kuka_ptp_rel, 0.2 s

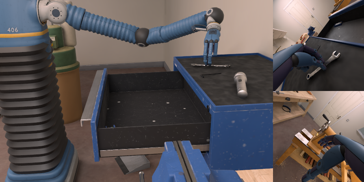R joints 97 18 -80 79 -119 84 -120, 877 41 350, 0 0 -100, 100 0 0, 116, tips 15 -27 139, 23 111 142, 6 111 142, -11 111 137. L joints -1 69 38 64 93 -82 -55, 499 1011 184, 16 -5 -99, -93 32 -17, 6, tips 15 -30 144, 23 -50 141, 6 -52 142, -9 -35 58. Torso joints 372. Camera 1690 636 492, -94 3 -34, 5 100 -4

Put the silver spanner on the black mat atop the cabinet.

L: PTP_REL {A1 0.06, A2 -0.14, A3 -0.15, A4 -0.14, A5 -0.04, A6 0.13, A7 -0.21}
L: GRIP(0.0)
L: SET_thumb({thumb_x -0.8, thumb_y 6.8, thumb_z 0.1})
L: SET_index({index_x 0.7, index_y -1.6, index_z 0.4})
L: SET_middle({middle_x 0.2, middle_y -6.2, middle_z 2.6})
